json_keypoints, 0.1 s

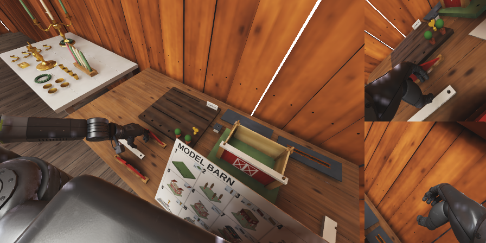R 407 -370 1291, 50 9 -86, 85 15 50, 40, tips 15 20 124, 21 74 125, 4 74 125, -12 75 122, -27 77 109. L 295 342 841, 0 0 -100, -91 41 0, 38, tips 15 -21 124, 24 -73 125, 6 -74 125, -10 -40 66, -22 -39 60. Base. Head 22 51. Camera 65 29 1426, 57 24 -79, 38 -93 0
{"right": {"points": [347.8, -380.5, 1395.0, 381.8, -374.3, 1276.3, 432.6, -365.3, 1306.3], "thumb": [15.2, 19.5, 124.1], "index": [21.0, 73.9, 124.9], "middle": [4.1, 74.5, 125.1], "ring": [-12.4, 74.8, 121.8], "little": [-27.3, 77.3, 109.1]}, "left": {"points": [295.0, 342.2, 960.9, 268.2, 353.7, 841.0, 320.8, 330.2, 840.9], "thumb": [15.1, -20.5, 124.4], "index": [23.9, -72.8, 125.1], "middle": [6.1, -73.5, 124.9], "ring": [-10.1, -40.2, 66.3], "little": [-21.7, -39.3, 60.0]}, "base": [0.0, 0.0, 0.000], "head": [0.388, 0.895]}

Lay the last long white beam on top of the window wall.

{"right": {"points": [347.9, -380.6, 1395.1, 381.7, -374.3, 1276.3, 432.6, -365.3, 1306.3], "thumb": [15.2, 19.6, 124.1], "index": [20.9, 73.3, 125.1], "middle": [4.1, 74.6, 125.2], "ring": [-12.4, 74.5, 121.7], "little": [-27.3, 77.2, 109.1]}, "left": {"points": [294.8, 341.8, 965.3, 268.0, 353.2, 845.3, 320.5, 329.7, 845.2], "thumb": [15.0, -20.2, 124.4], "index": [23.8, -73.2, 125.1], "middle": [5.8, -73.9, 125.0], "ring": [-10.1, -40.3, 66.7], "little": [-21.5, -39.3, 60.1]}, "head": [0.387, 0.893]}
